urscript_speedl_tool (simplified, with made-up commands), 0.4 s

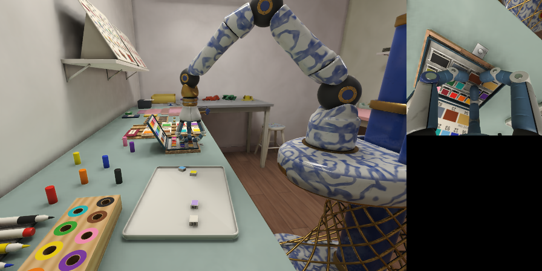R -55 253 763, -2 100 0, 16 0 -99, 23, tips 0 -19 133, 17 10 132, -17 10 133. Base. Camera 277, 0 29 96, 100 0 0

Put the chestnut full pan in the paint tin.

speedl(in_tool([0.000, 0.005, -0.002, 0.00, 0.00, 0.00]), a=5)
rq_move(241)
set_thumb([0.000, 0.008, -0.001])
set_index([-0.009, -0.005, 0.000])
set_middle([0.013, -0.007, 0.000])
set_base([0.000, 0.000, 0.000])
